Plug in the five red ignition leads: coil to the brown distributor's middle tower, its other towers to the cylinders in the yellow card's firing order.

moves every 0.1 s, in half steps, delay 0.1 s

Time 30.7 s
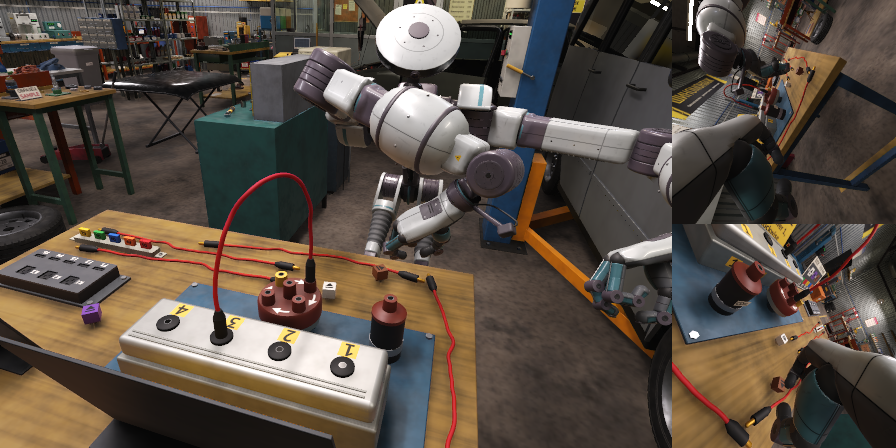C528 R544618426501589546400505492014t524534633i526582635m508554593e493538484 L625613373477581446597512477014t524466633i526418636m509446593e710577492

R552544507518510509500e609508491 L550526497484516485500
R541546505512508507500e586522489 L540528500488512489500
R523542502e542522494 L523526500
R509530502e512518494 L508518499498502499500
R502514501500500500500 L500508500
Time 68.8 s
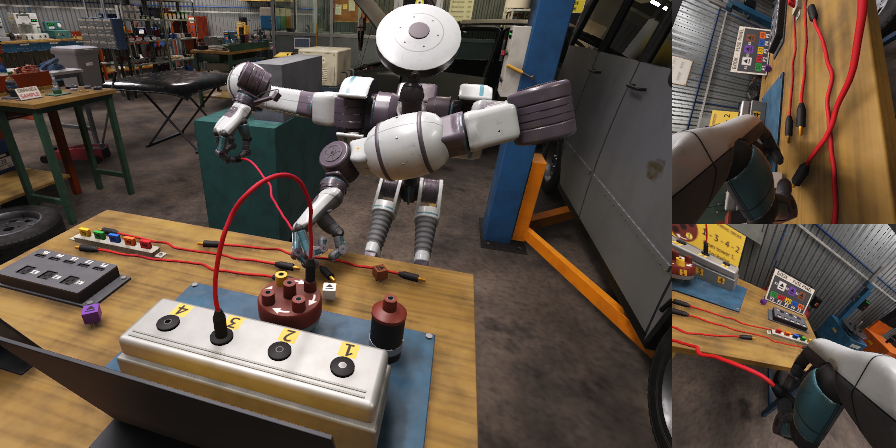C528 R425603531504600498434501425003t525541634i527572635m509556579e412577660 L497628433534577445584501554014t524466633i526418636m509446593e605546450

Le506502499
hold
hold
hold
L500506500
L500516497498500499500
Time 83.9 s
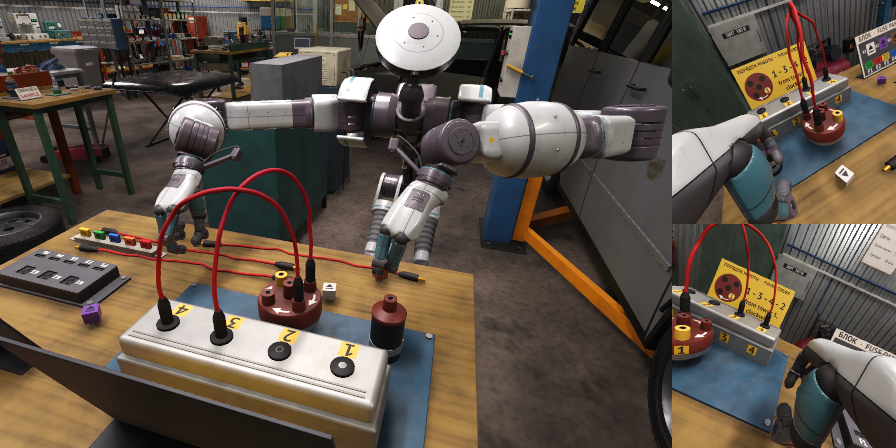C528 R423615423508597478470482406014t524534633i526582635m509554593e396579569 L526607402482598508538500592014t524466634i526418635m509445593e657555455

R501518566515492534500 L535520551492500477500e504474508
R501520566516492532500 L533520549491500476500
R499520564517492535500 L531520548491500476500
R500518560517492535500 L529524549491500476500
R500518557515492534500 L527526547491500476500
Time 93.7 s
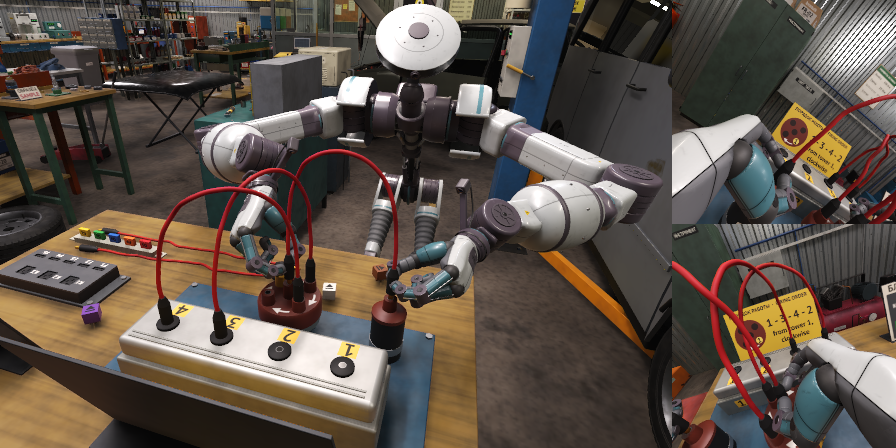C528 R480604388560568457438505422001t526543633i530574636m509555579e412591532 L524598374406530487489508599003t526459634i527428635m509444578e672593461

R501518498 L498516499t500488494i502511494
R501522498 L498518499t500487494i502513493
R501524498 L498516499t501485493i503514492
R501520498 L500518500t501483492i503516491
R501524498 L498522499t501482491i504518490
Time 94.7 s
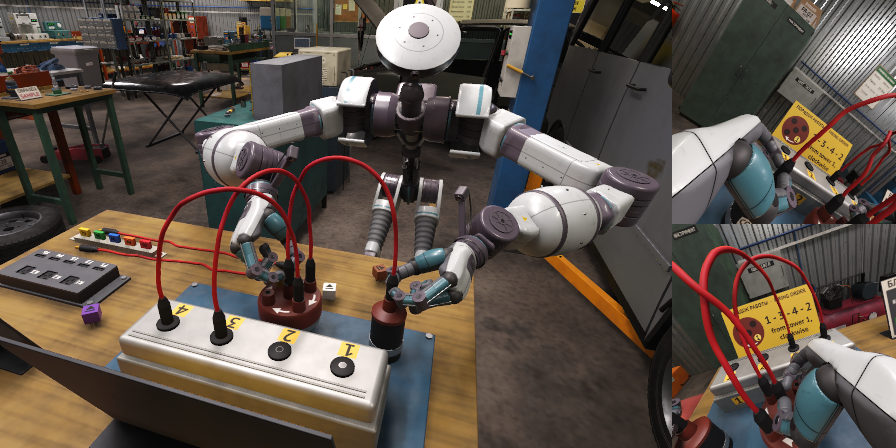C528 R479608388559568457438505422001t526543633i531573635m509555579e412593533 L524601374405530487489509599002t527458633i527427635m509444578e672595461

R502530497e500502500 L500540500
R504534495 L500544500
R501504496 L498506496503500500500
hold
L500506497
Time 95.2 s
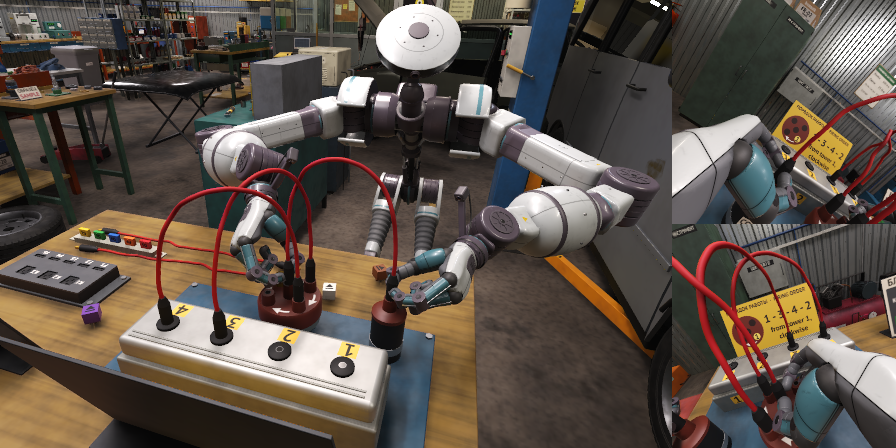C528 R479609388560568457438505422001t525543633i530573635m509555579e412593533 L524601374406531487490508599002t527458634i527427635m509444578e672596461

hold
hold
hold
R502502497 L499504502t500482490i503517490
R502500497 L499502502
R502498497 L500500500
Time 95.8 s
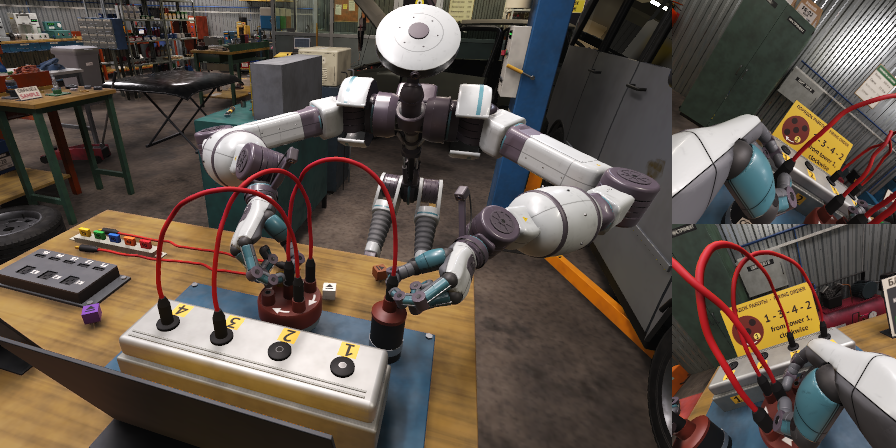C528 R479609388560568457438505422001t525543633i530573636m509555579e412593533 L524602374406530487489508599002t527458634i530428635m509444578e672596461

L497492500500500500500
hold
hold
R503498500t501514493i500485492 L498494503t498484493i492511494
R503496500t500505498i499495498 Lt499495498i495504498
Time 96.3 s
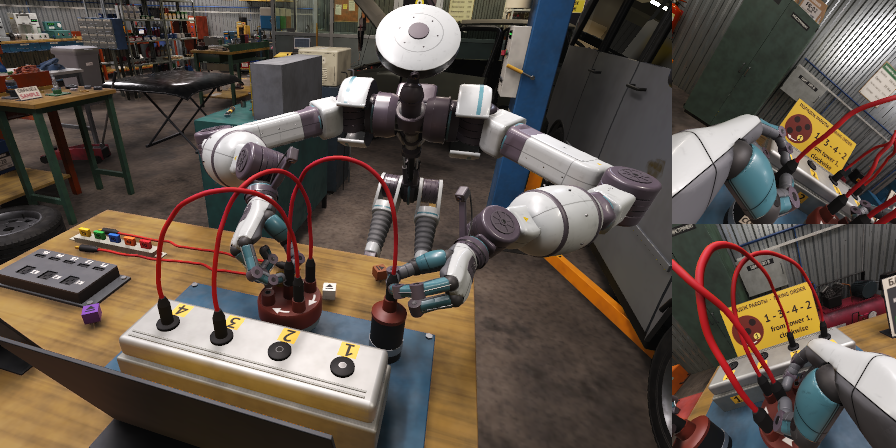C528 R480609388560568457438506422001t525543633i530573636m509555579e412593533 L524602374406531488489505599003t530460633i538430634m509444578e672595461

Rt500499500i501500500 L496498502t501501500i502501500
R501496498i501501500 Li506501499
R501496498t501498500 L498502503t501501500
R499494502i500502500 L499498504t499501500i501500499
R491492508t501496500i500504500 L513490510t497503500i498495500m500501504
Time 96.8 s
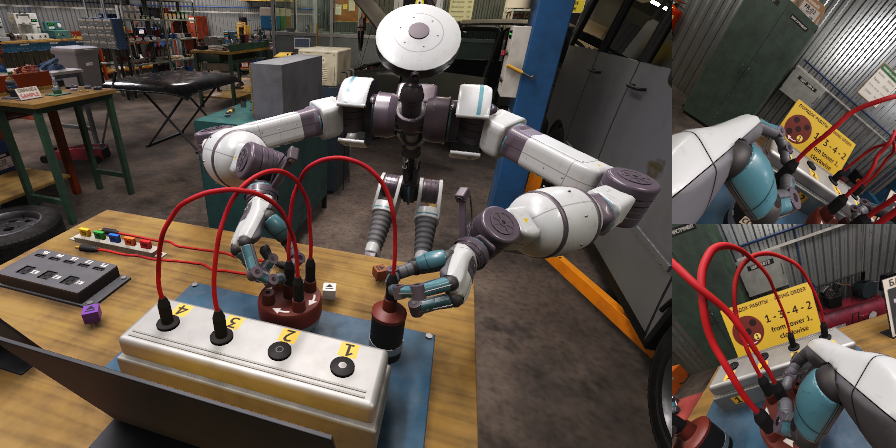C528 R480608388560568457438506422002t524542633i530574636m509555579e412593533 L524603374406531487489506599006t531462633i539428635m509444578e672595461

R478488519t500493500i498507500m500499504 L528482516497500498500t494507501i491489500m500501507
R458484536502498504500i497507500m500499508 L536482532496500489500t495505500i488489500m500500507e541458518
R443480550504498508500t499496500m500499510 L534492545498502479500t497502500i489493500m500500508e540442517
R435482554506496515500i497502500m500500508 L520498550497502470500t499498499i496499500m500500507e527436510
R435490551509496522500m500500506 L505504551497504463500i498502500m500501506
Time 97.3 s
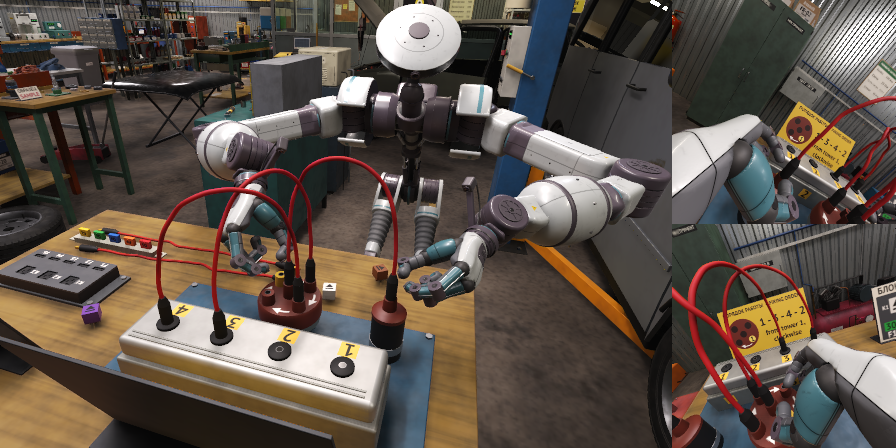C528 R472605394558570458438504422013t525535633i528582636m509554586e408590540 L530600380408537487490509599017t525468634i528416635m509445587e679589465

R436494549511494526500 L494506548497504460500
R436494549511492528500m500500502 L487506548497504460500
R433498553513492530500 L479510549495502459500
R432498554515494531500e482470544 L471510549495502459500
R428502556515494531500e485470541 L465512547497504460500
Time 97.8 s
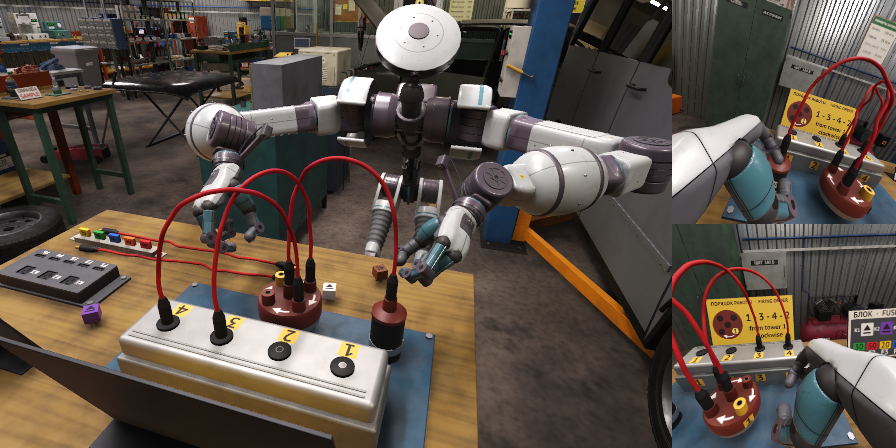C528 R454603408542585468442498418014t524534633i526583636m509554592e402584552 L530603393425565487496515599013t525466633i526418635m509446592e678575463

R427504558515492531500e484476545 L462512544497504460500
R427510558515492531500e485484546 L457514545497504460500e429446467
R425508557515492531500e487486545 L451512543497504460500t499500500e420444470
R424510558515492531500e488488546 L446510542497504460500e411446469
R423512560515492531500e489490544 L445512541497504460500e401450469
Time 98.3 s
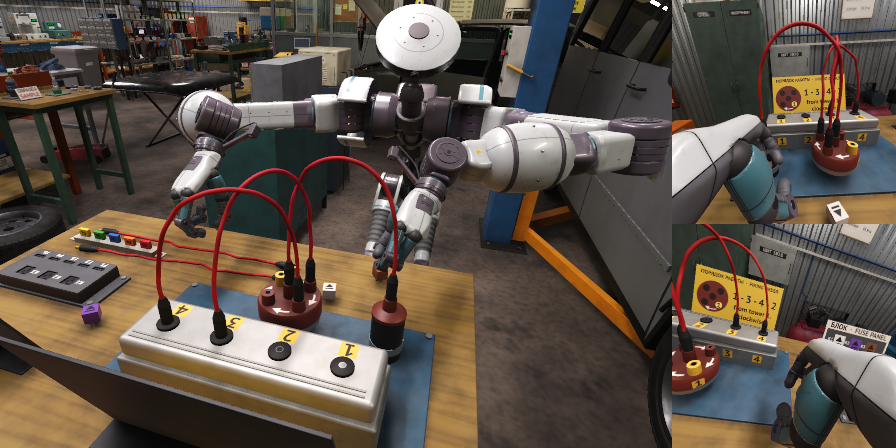C528 R432606426516597482450492414014t524534633i526583636m509554592e397578566 L519608405454588486505518598013t524466633i526418635m509446592e658559454

R424512558515492531500e490490547 L442514541497504460500e393450476
R424514558516492529500 L439516542497504460500e386452480
R424514558516492529500 L437514541497504460500e379454485
R424516558516490529500 L435514541496504462500e377458491
R427516558515490531500 L433514540496504462500e370460498
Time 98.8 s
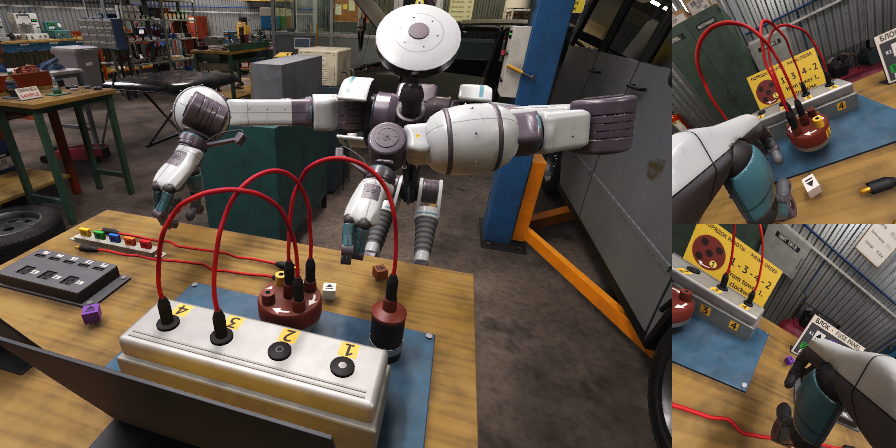C528 R413609440492600494458491410014t524534633i526583636m509554592e395577576 L507612415484598485514517597013t524466633i526418635m509446592e635550450

R429518559515490531500 L435520541497504460500e370468503
R431516556515490531500 L435514541496506462500e370472511
R431518556516490529500 L436518542496506462500e372476517
R435518554515490531500 L439518542496506462500
R439518552515490531500 L440520540496506462500
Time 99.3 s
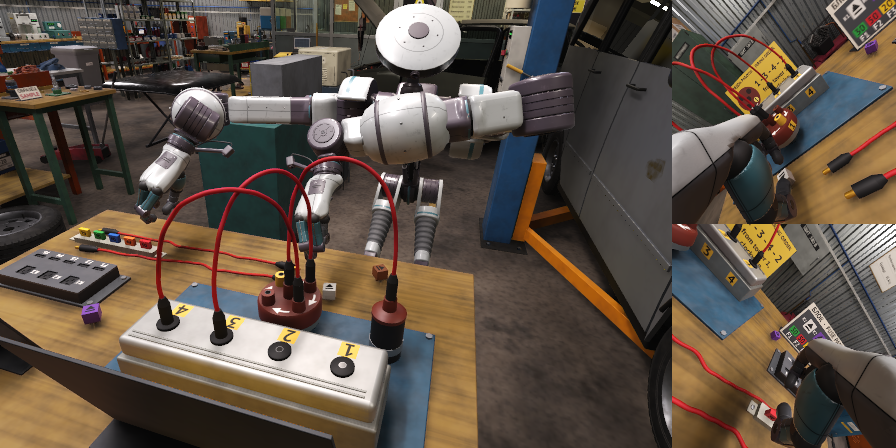C528 R393613456466594505469494405014t524534633i526583636m509554592e393576589 L491616426517597482524514596013t524466633i526418635m509446592e601541451

R446520549515490531500 L443522540496506462500
R447520548516490529500 L447524541495506464500
R452522544514490525500 L451526539494506468500e403528527
R456524539510492520500 L457528538496504475500e422558514
R467524531506496512500 L470530527498502483500e452572501
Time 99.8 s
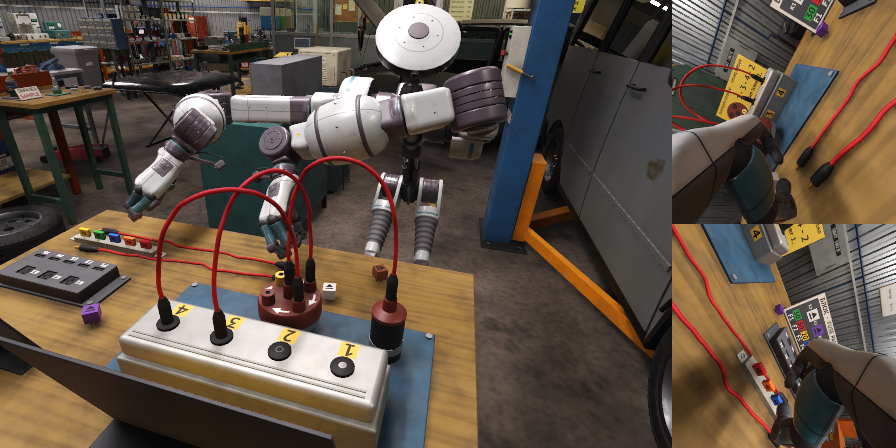C528 R377618469442580511480499402014t524534633i526583636m509554592e393578601 L478622436546586477532508594013t524466633i526418635m509446592e571543459

R480522517e502506514 L482526517499502492500e475562497
R491516508e500500510 L494520508e491538496
Le498508499
hold
hold
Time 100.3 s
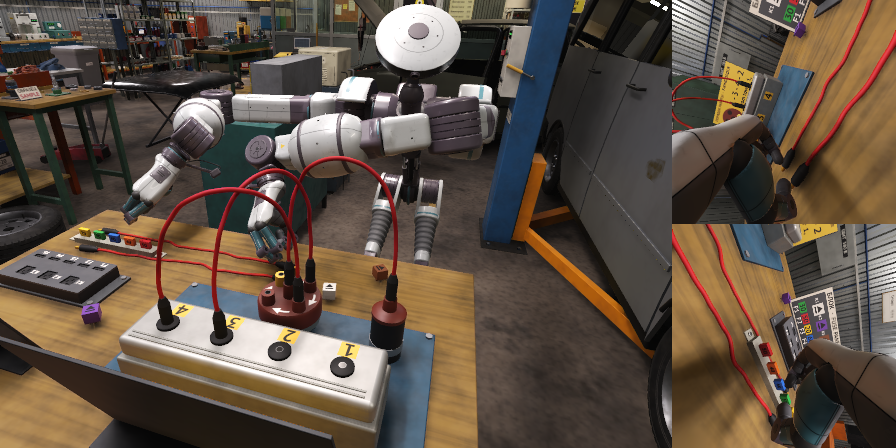C528 R371622474437577512481501402014t524534633i526583636m509554592e394578606 L473627440553582476534506594013t524466633i526418635m509446592e564555459

L500508497500498503500e504516495
L502518497e507534490
L504526495499498504500e510548487
L505530496499498504500e511562486
L502530497e504556491
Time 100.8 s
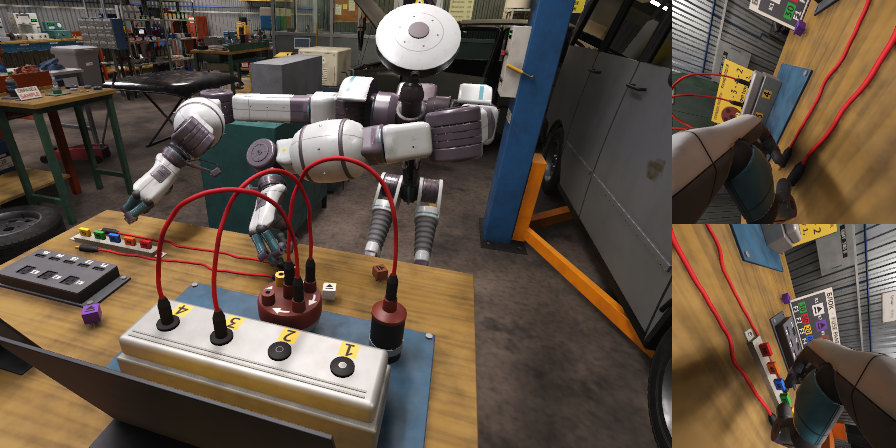C528 R372622474437577512481501402014t524534633i526583636m509554592e394578606 L474630440551583477533506594013t524466633i526418635m509446592e565561457

L500528500500498500500e501544496
L500520500e502534497
L502514501500500500500e502530497
L501510498
hold
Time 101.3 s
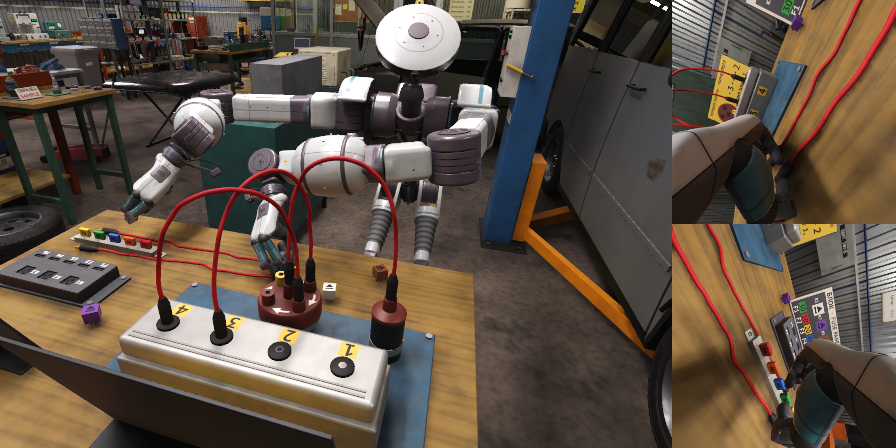C528 R371622474437577512481501402014t524534633i526583636m509554592e394578606 L474635440550583477531507595013t524466633i526419635m509446592e566572455

Li500498501
hold
hold
L502506497t500499500i500500501
L502504497t500495501i500504501
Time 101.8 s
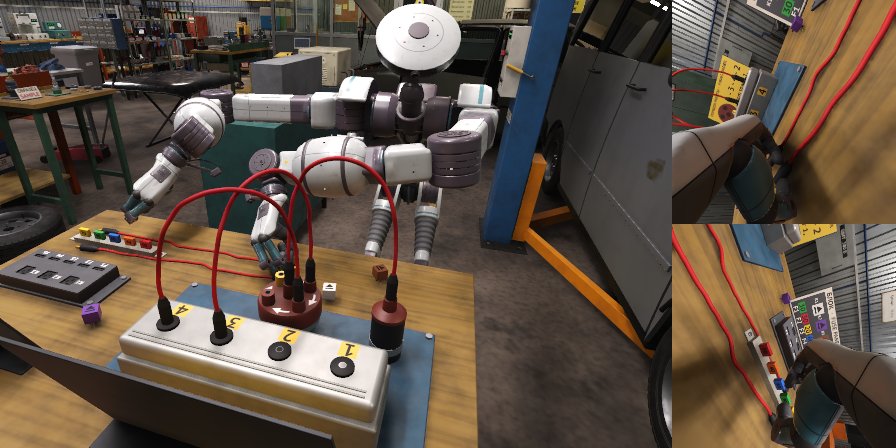C528 R372622474437577512481501402014t524534633i526583636m509554592e394578606 L474635440550583476532508595013t524466633i526419635m509446592e566573455

Lt500495500
Li500505500
Li500505500
Lt500499500i500505500
Lt500498500i500505500
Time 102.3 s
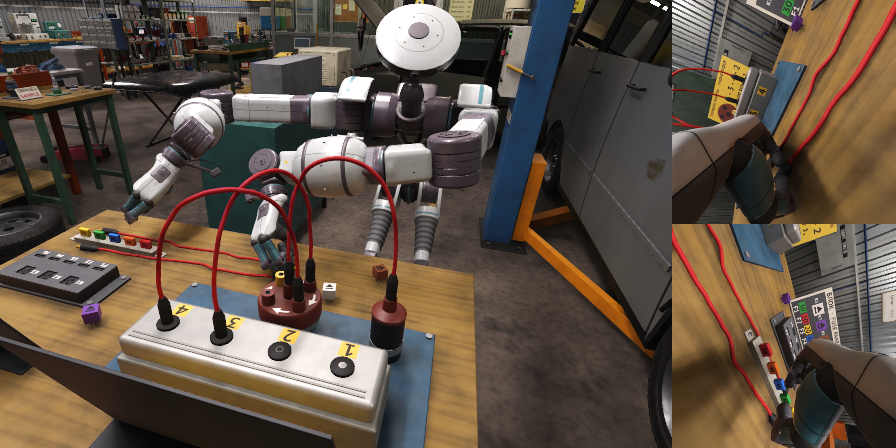C528 R372622474437577512481501402014t524534633i526583636m509554592e394578605 L474635440550583476532508595005t524461633i527425635m509446592e566573455

Lt500499499i500502499
Lt501492496i501508495m500500497
Lt502485493i503514492m500501496
L501502498t502483492i503516491
Lt502481492i503517491m500500496
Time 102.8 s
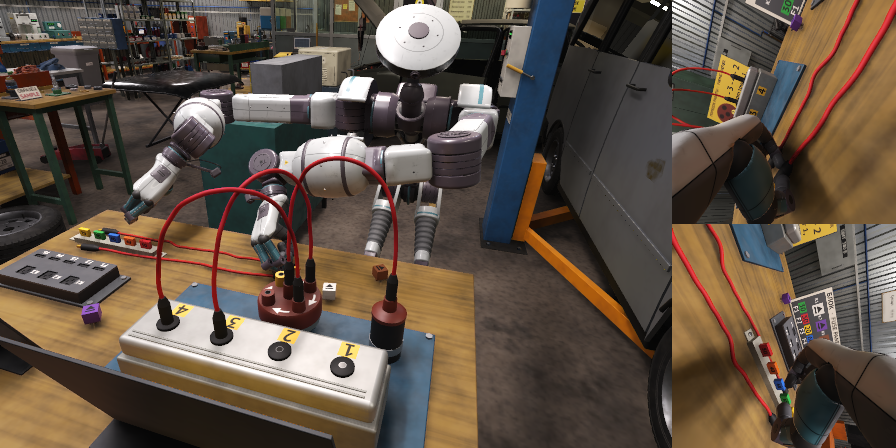C528 R372622474437577512481501402014t524534633i526583636m509554592e394578605 L474636440550583477531507595003t524460633i527428635m509446590e566573455

Lm500500496
Li503518490m500500496
Lm500500496
hold
Lt505483492m500500496
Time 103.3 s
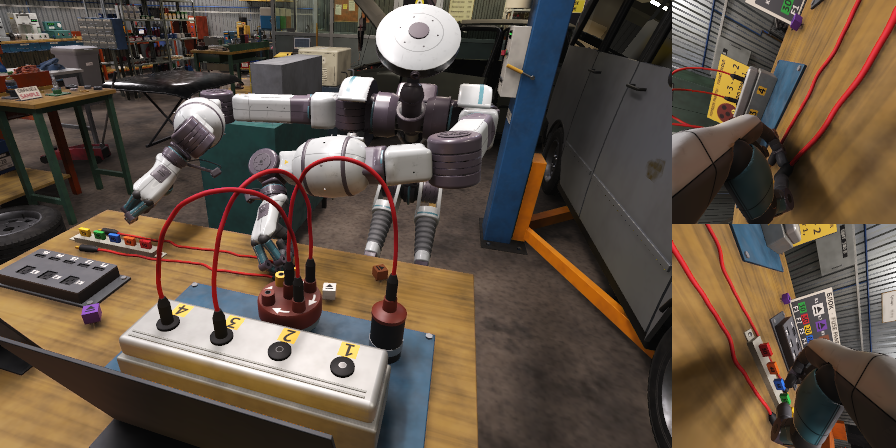C528 R372622474437577512481501402014t524534633i526583636m509554592e394578606 L474635440550583477531507595001t523458633i531428636m509446584e566573455

R501500498 L502500497
R508500496 L502484497
R516500495 L501462498m500499498
R527496490 L504434501500500503500e511456498
R537490487 L510414500504498508500e523416500
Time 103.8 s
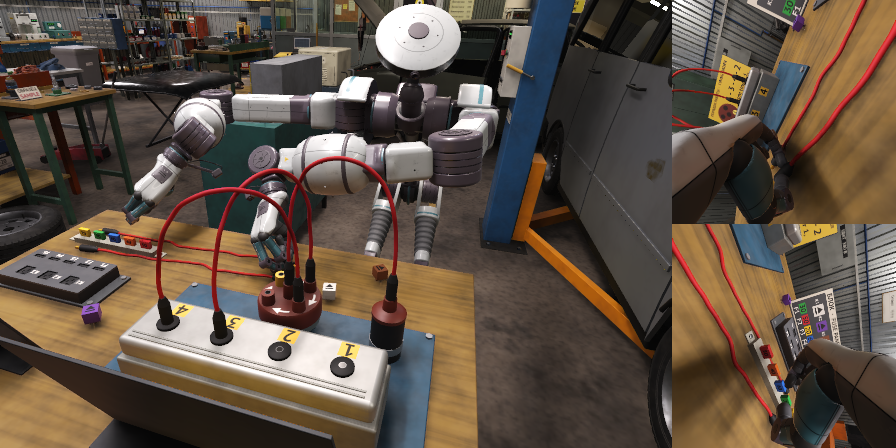C528 R373622473437577512481501402014t524534633i526583636m509554592e394578605 L474632439550583477531507595001t523458633i530428636m509446580e567571455

R545482483 L521396498507498518500
R552478481 L532392497509498524500
R560480480499498502500 L554400495512498531500
R564486481 L570410493514496535500e624434480
R566498485 L591428495513496537500e647448480
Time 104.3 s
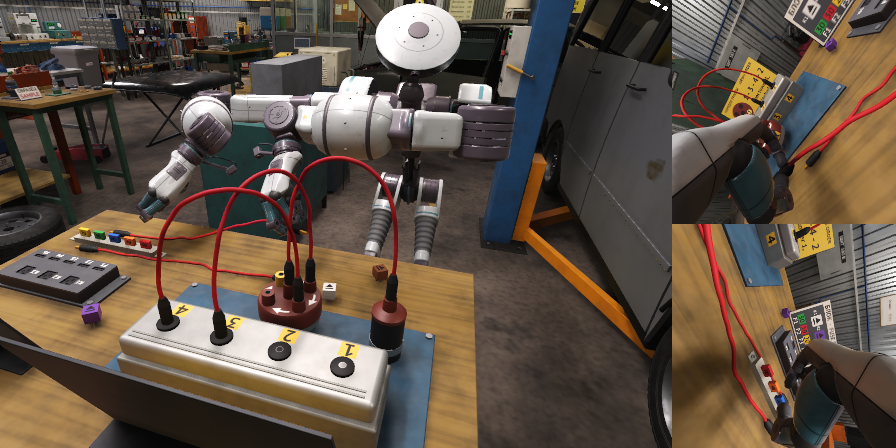C528 R385618469437577512482500402014t524534633i526583636m509554592e393578598 L480607439536592482529507595002t523458633i530428636m509445579e582556451

R568506489 L604444498513496537500e659486481
R568518489 L614472495512496534500t506483491i501519488m500499500e669530481
R566524485 L618488493512496531500e666536491
R562526484 L616502494509498522500e654534505
R558524486 L615510496505498514500t504481490i504517490e642532513
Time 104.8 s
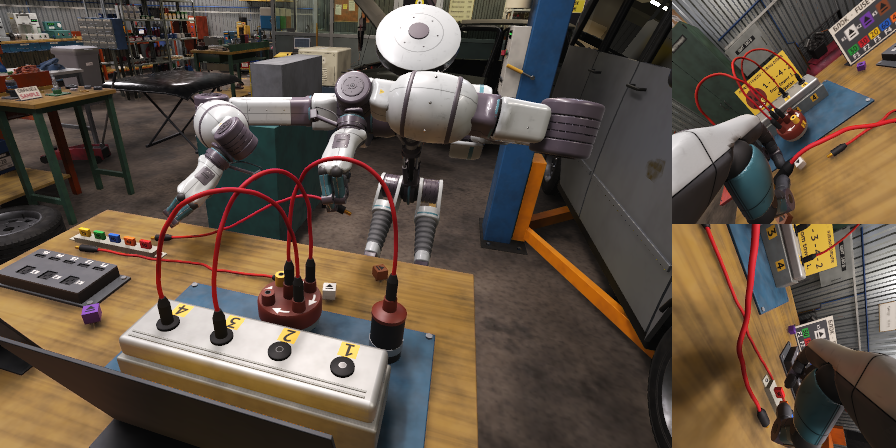C528 R404621465437577511482500402014t524534633i526583636m509554592e394579587 L509595439503600493524506597004t526460634i527428636m509444579e631555448

R555522486 L611518498e623532519
R549518484 L606522499e614524525
R540518483 L594526498503500500500e597522527
R532518484 L578528498e583522526
R520524490 L556530499e557520520
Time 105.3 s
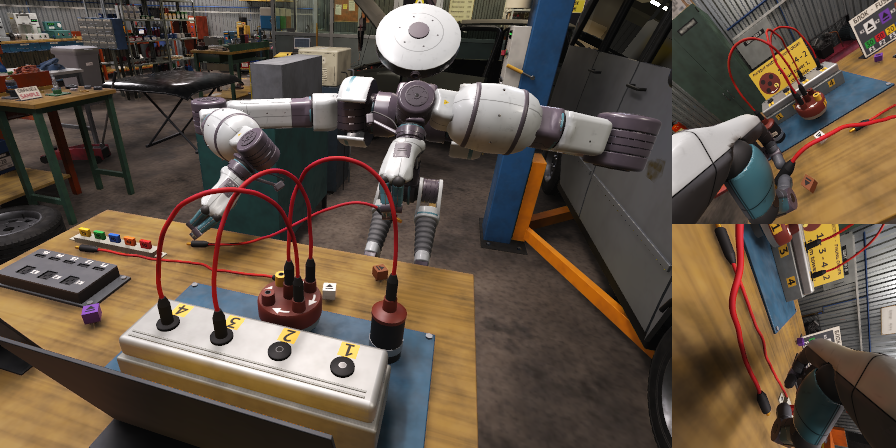C528 R416625461437577511482500402014t524534633i526583636m509554592e395581578 L534600438499600493524507597004t527461635i527429635m509444579e655560453

R508518493 L534518498
R502518501 L516514499
R500504500 Lt501480489
hold
hold
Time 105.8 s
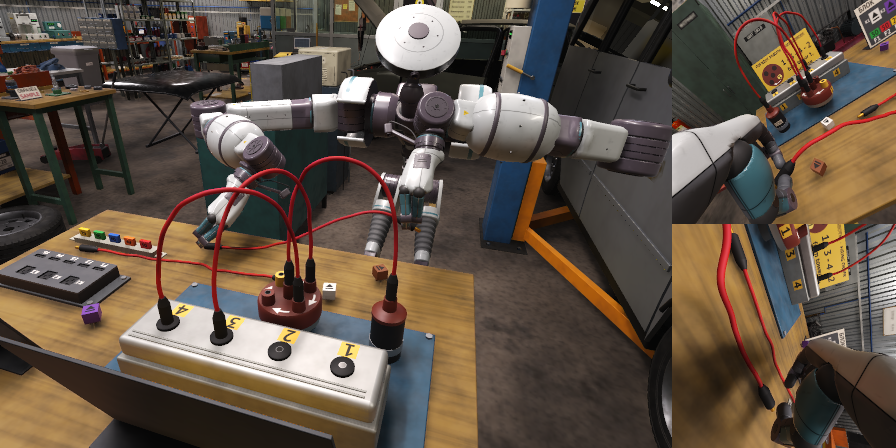C528 R419630460437577511482500402014t524534633i526583636m509554592e395582575 L542604438499600494524506597004t527460635i527429635m509444579e664564456

hold
hold
hold
R499508502501504498500
R499516502500506497500
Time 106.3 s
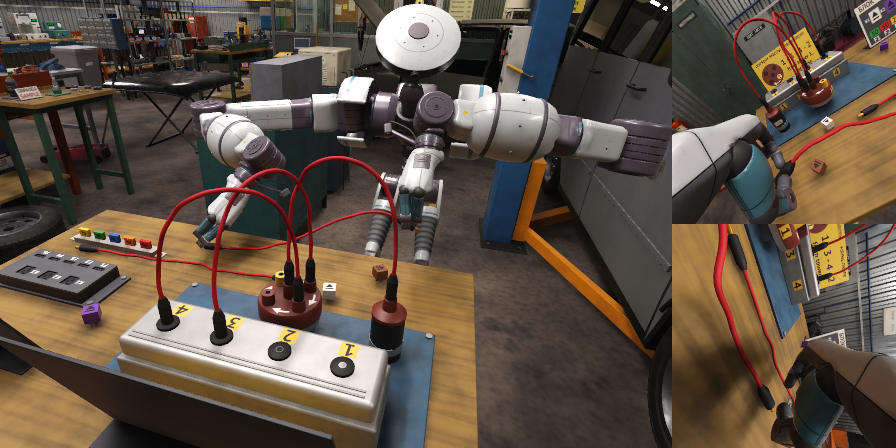C528 R419630460437577512482500402014t524534633i526583636m509554592e395582575 L542604438499600494524506597004t526460635i527428636m509444579e664564456

R499524502500506497500
R499526502500506497500
R500526500
R500524500501502498500
R500518500
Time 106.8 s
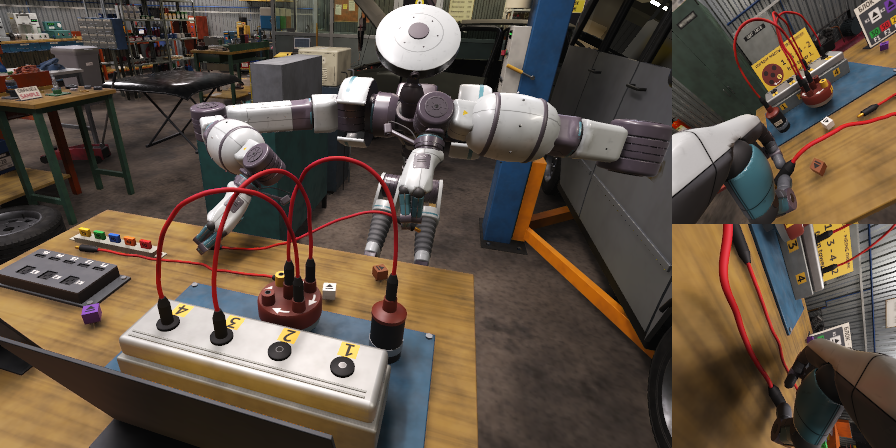C528 R419635460439578514477500403014t524534633i526583636m509554592e395584574 L542604438499600494524506597004t526460635i527428636m509444579e664564456

R500512500
R500506500
hold
Ri500499500
hold
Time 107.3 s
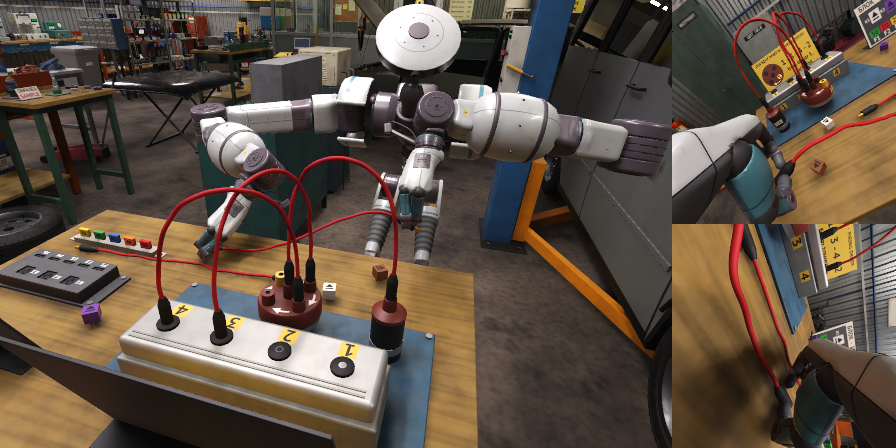C528 R419638460440578515477501403014t524534633i526583635m509554592e395585574 L542604438499600494524506597004t526460635i527428636m509444579e664564456

Ri500498500
Ri501495500
Ri501495500
Ri501495500 Lt500480488
Ri500495500
Ri500495500
Ri500495500
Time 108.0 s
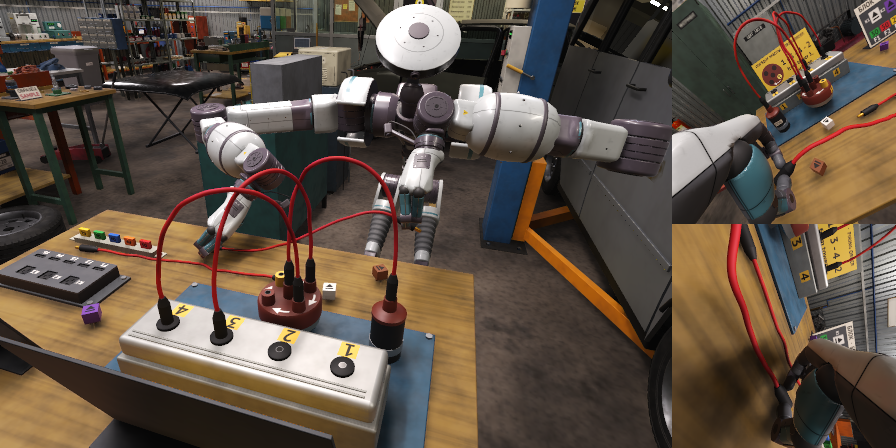C528 R419638460440578515477501403011t524534633i526577635m509554592e395585574 L542604438499600494524506597003t525460634i527428636m509444579e664564456

Ri500495500
Ri500495500
Ri500495500
Ri500495500
Ri500498500
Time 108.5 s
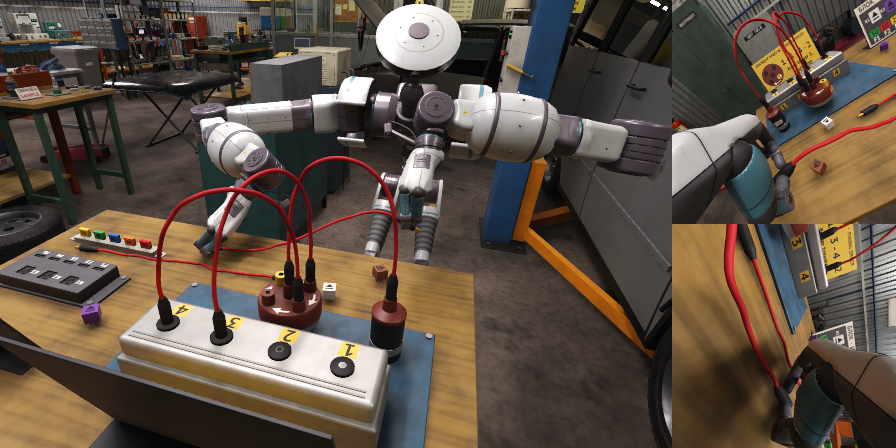C528 R419638460440578515477501403007t524534633i527570635m509554592e395585574 L542604438499600494524506597003t524460634i527428636m509444579e664564456

Rt501507497i501495497m500500499 L500500500
Rt501515494i502489493m500500496
Rt502519492i503485490
Rm500500496
Rt502519492i504482490m500500496
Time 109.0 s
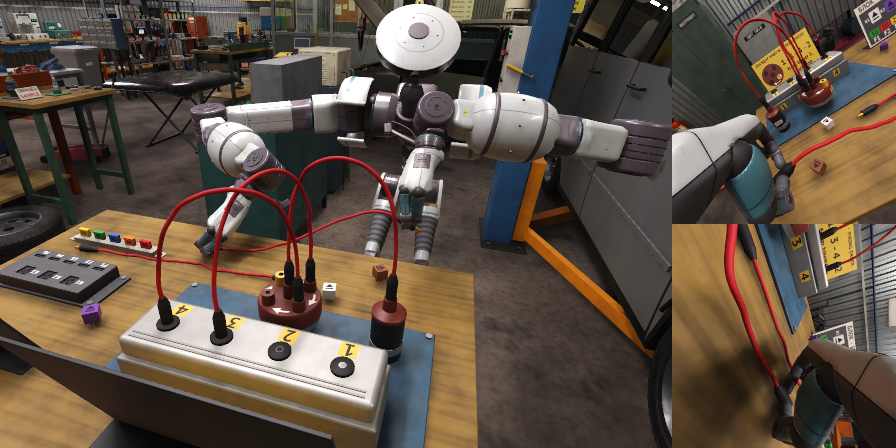C528 R419638460440578515477501403004t524537633i527569635m509554589e395585574 L542604438499600494524506597003t524460634i527428636m509444579e664564456

Rm500500496
Rm500500496
hold
Ri504482489m500500496
R498504499e499494502 L498498499
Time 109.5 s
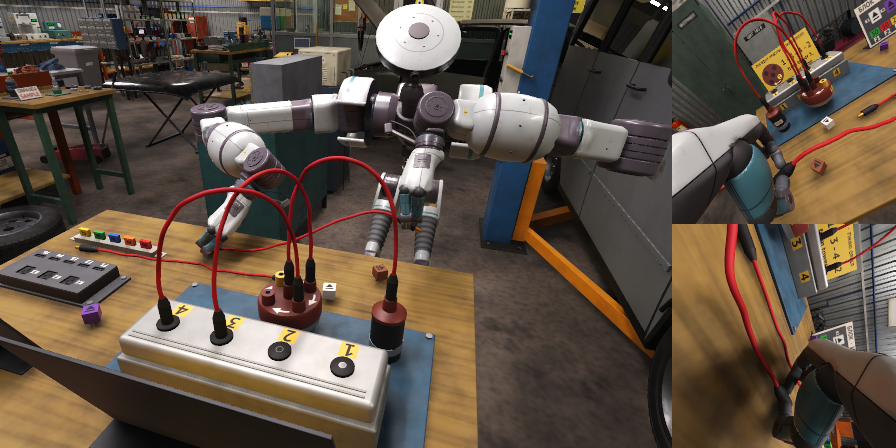C528 R419638460440578515477501403004t524537634i527569636m509554583e395585574 L542604438499600494524506597003t524460634i527428636m509444579e664564456

R498488499e501486496 L500484497
R502468497m500501498 L498464493
R510440493497502498500t503517492 L496440482
R518418486495502494500t502513494i503486492m500501498e499490494 L494422468e493464502
R525410476490502487500t501509496i502490494m500501498e503474482 L495416449500500503500e494464501
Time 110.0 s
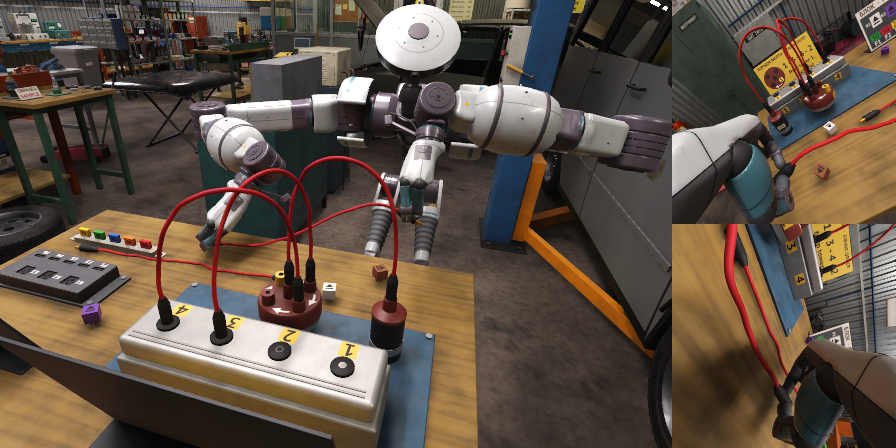C528 R420631459440579515477500403004t524537634i527569636m509555579e395582573 L542597436499600494524506597003t524460634i527428636m509444579e663561456

R530412470486504479500i501491495e503468482 L493416432501500506500e495472504
R535418463482506474500t501508497i501491495 L494426421503500512500e498484503
R538422459479506472500m500500501 L493428412502500517500
R541432455478506469500 L496436408502500521500
R540438453478504469500 L496442405503500522500
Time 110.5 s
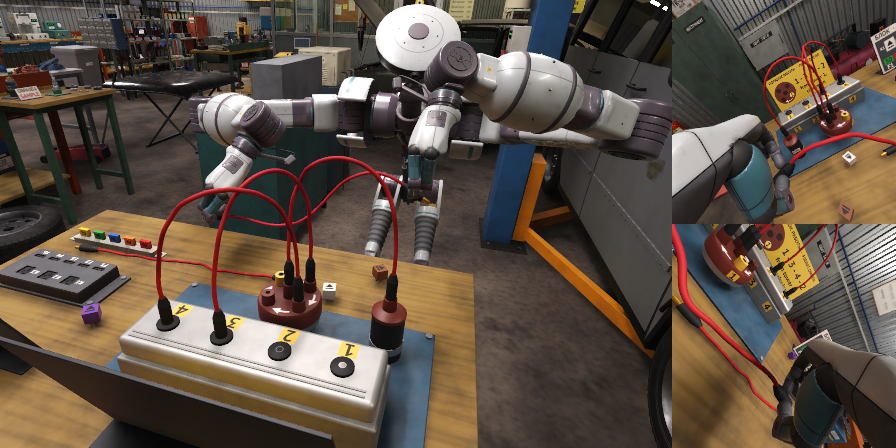C528 R429610451456590505472492404005t524537634i528569636m509556578e396577568 L540577419492600497523505597003t523460634i527428636m509444579e662555457

R538448449478504469500 L495450399504500525500e495508496
R539452444478504469500 L492456397505500526500t504481489e494510495
R540458440480504470500 L490462396505500526500e484514491
R539464437481504468500t501509496i501490494 L487468393504500528500e475518487
R539468434481504466500t502511495i502488493 L483476392504500528500e469520485
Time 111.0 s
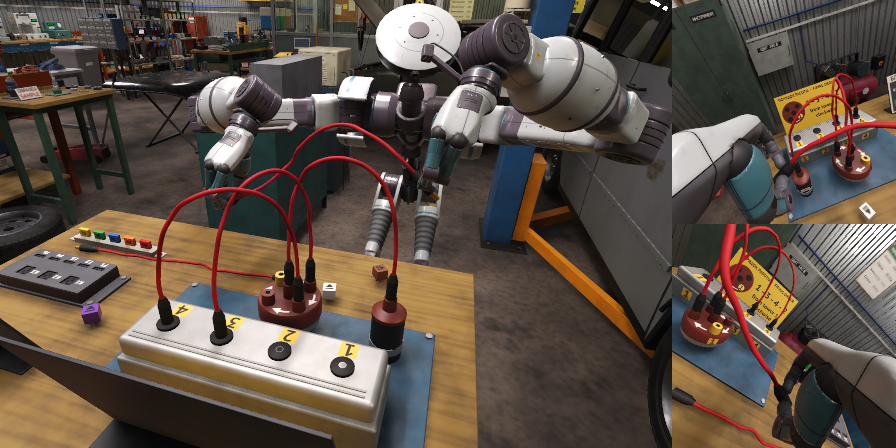C528 R441596436483598489465483408005t524537634i528569636m509556579e398576561 L538563393471596502523505597003t524460634i527428636m509444579e659557456

R539472431481504466500t502513494i503486492 L479482394506500529500e465524484
R538480429482504464500t502515493i503485491 L474492398506500532500e456528479
R538486426482504464500t502517492i500484489 L468504402508500533500e454534481
R535492426485506464500t504518492i497483489e515518464 L460516410508502533500
R535498426485506464500i503482488 L451528419509502534500
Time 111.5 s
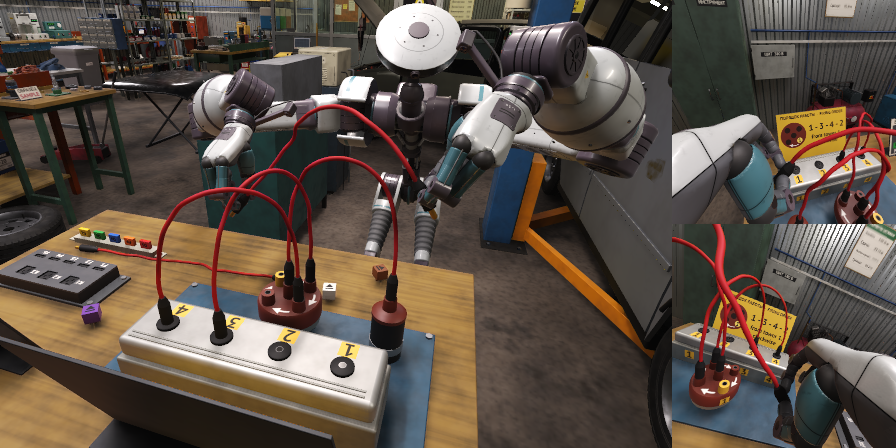C528 R452589417513596474455482412004t523537633i529569636m509556579e402578550 L531558367448585509523504597003t524460634i527428636m509444579e649563451

R531500428485506464500i504482488 L441538431509502534500
R530508433487506463500 L434552441511500536500
R529514434489508462500 L425562454511500536500
R527516437487508463500e518532469 L420570463513502537500
R525520446489508464500 L415576477511502536500
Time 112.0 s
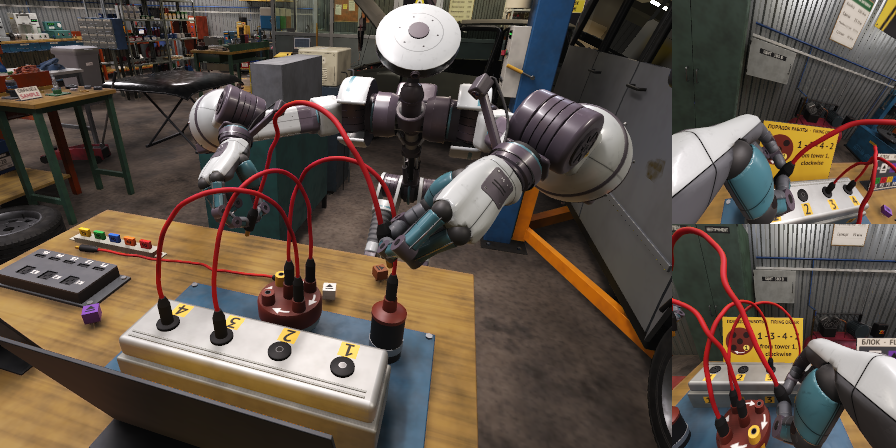C528 R462589398541583462445490417005t524537634i527569636m509556579e407586540 L515567349426564519525501597003t524460634i527428636m509444579e631576446

R523520452491510466500 L415580487511502533500
R521522458493508472500 L412580497508500523500
R520526463494506481500t502517491i503484489 L415578504506500515500e441550506
R520526470496504489500t502517492 L424568508e450534507
R517528478496502495500t502513494i502487492m500500499 L437558511e458528506
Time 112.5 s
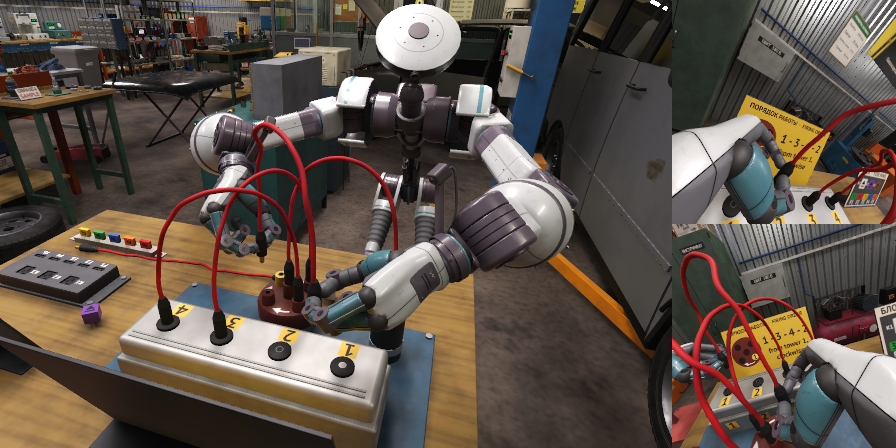C528 R469594385559567454438500421005t524537634i528569636m509556579e412594533 L492586346413543526528499596003t524460634i527428636m509444579e614594446

R512528487t502508497i500491495 L456542509499498502500e472520504
R508530493 L472530507
R502518497t502509496 L489514502
L496506502
hold
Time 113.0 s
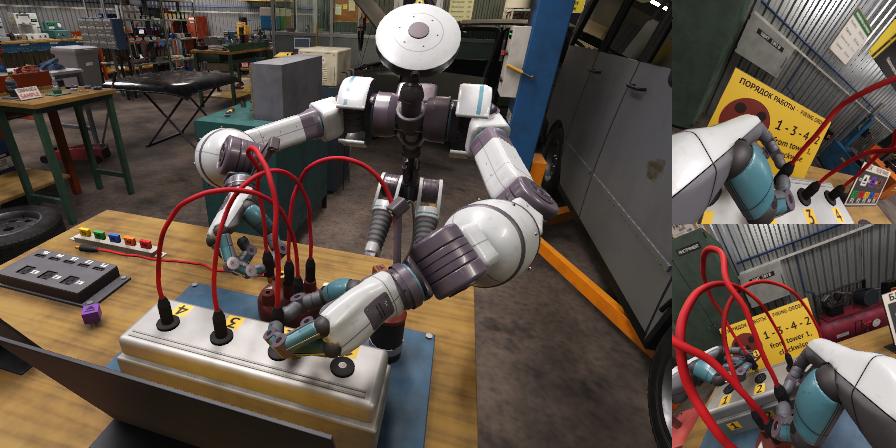C528 R472601382560565453438500422005t525536634i527568636m509556578e414598531 L482596347413541525527499596003t524460634i527428636m509444579e607599447

hold
hold
hold
L500500500498500499500
R498504499 L500504503498500496500
R498506499500500503500 L500506503496500492500
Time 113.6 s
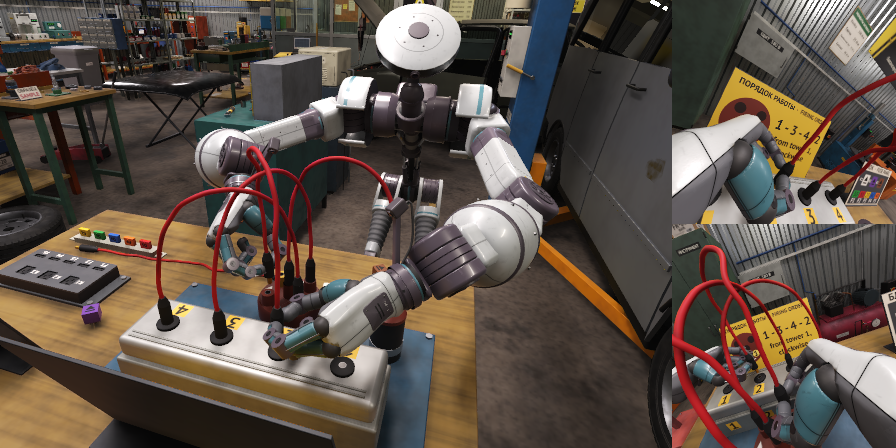C528 R472601382560565452438500422005t525536634i527568636m509556578e414598531 L482596347413542525527500596003t524460634i527428636m509444579e607598447

R498508499 L500506503496500492500
R498506499500500503500 L500504503496500495500
R496508499499500502500 L502504501498500496500
R498508499499500502500 L500504500
R498510499 L500506500
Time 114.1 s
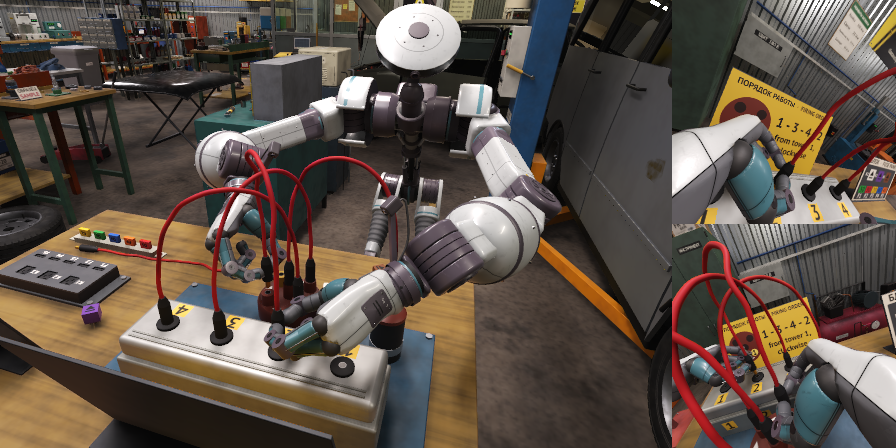C528 R471603381558566452438499422005t525536634i527568636m509556578e414599531 L482598348415547523527501596003t524460634i527428636m509444579e608597447

R500510500 L499510502
R500512500 L500512500
R500512500 L500512500
R500510500 L500510500
R500510500 L500510500
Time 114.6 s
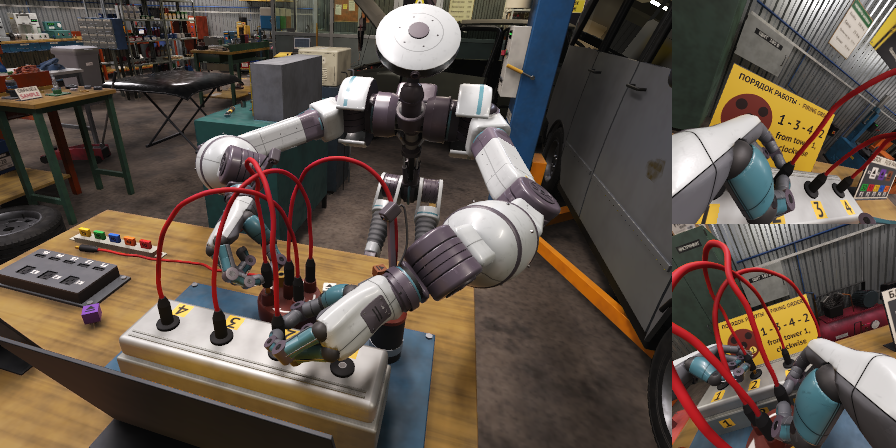C528 R471606381558566452438499422005t525536634i527568636m509556578e414600532 L482600348415547524527501596003t524460634i527428636m509444579e608599447

R500510500 L500510500
R500514500t500510495m500500501 L500512500
R501516498 L500516500
R501520498t500512495i502489494e499500502 L500520500
R501522498t500514494i502487493 L498522499
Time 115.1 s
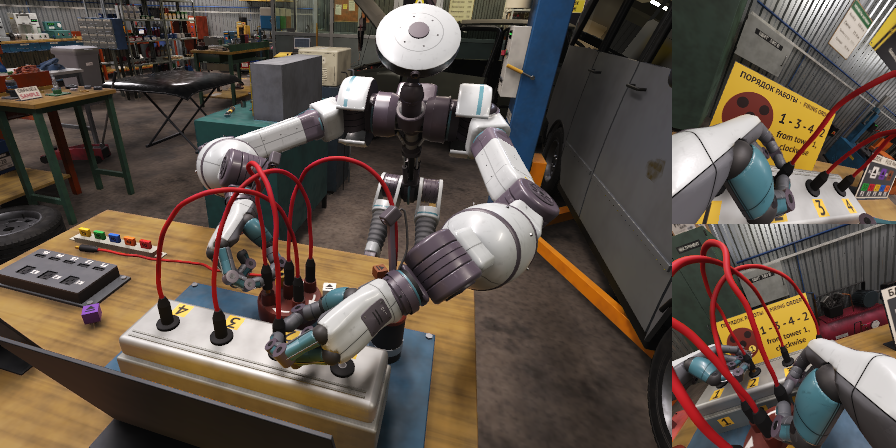C528 R471608381558566452438498422005t525537634i527568636m509556578e414601532 L482601348415547523527501596003t524460634i527428636m509444579e608600447

R501518498t501516493i503485491 L498524499
R501520498t501517492i504484490 L497522500
R500524497t501519491i504482489 L497526500
R501530496 L497530500
R502534497 L497532498
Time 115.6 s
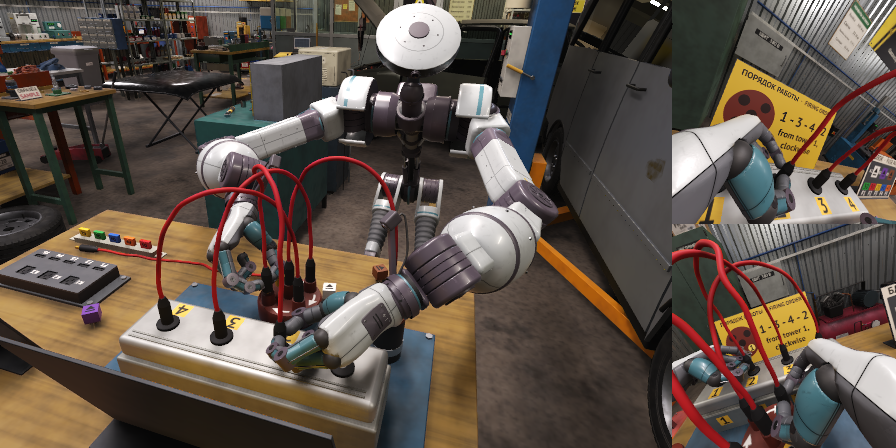C528 R471609382558565452438498422005t526537634i527568635m509556579e414602533 L483603348415547523527502596003t525460634i527428636m509444579e608601448

R502538497 L497536498t502482490i503518489
R502542497 L496536499
R501546496 L494540498
R502544494 L494544498
R504542495 L494544498
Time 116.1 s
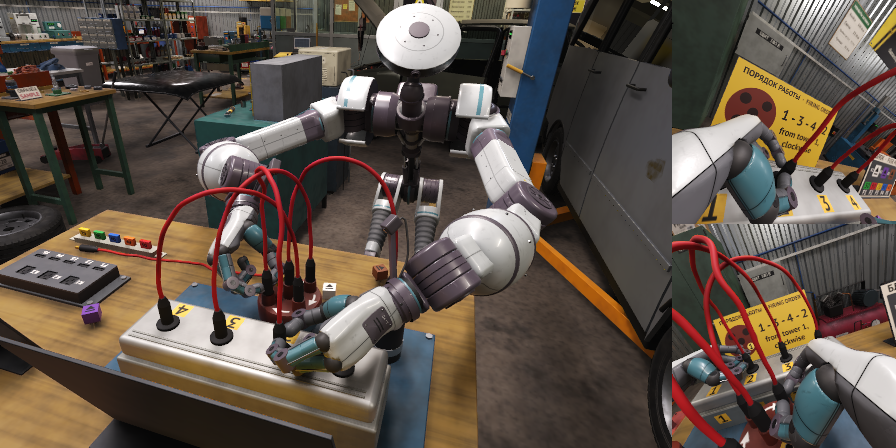C528 R471610382558565451438498422005t527537633i527569635m509556579e414603533 L483605348415547523527502596003t528459632i529427636m509444579e607602448

R504546495 L494544498501502498500
R502552494 L494548498
R496510492501500498500 L496510492501500498500
hold
R498510493500500500500
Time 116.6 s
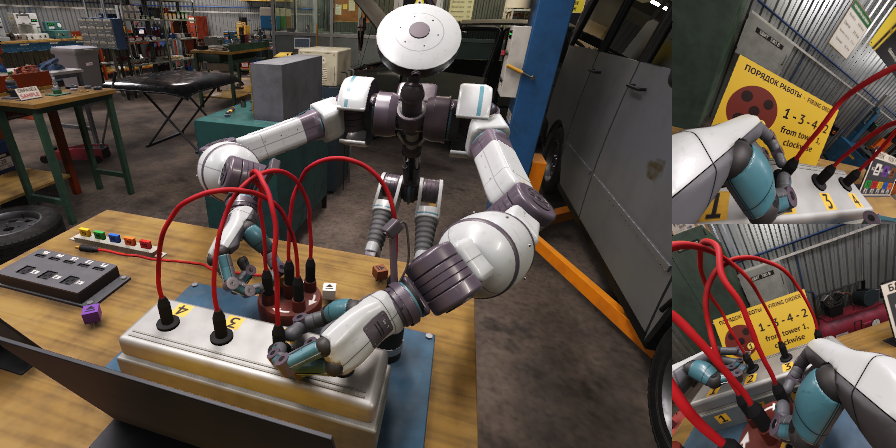C528 R470610382559565452438498422005t527537634i527568636m509556579e414603533 L483606348415547523527502596002t527458632i529428636m509444579e607603448

R499510494
hold
L495506496
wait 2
Rt499513494i502488493 L495504496t500488495i501512493
R499508494t500503499i501497499 Lt500497499i500503499
Rt500499500i500501500 L495502496t500501500i500499500
R499506494
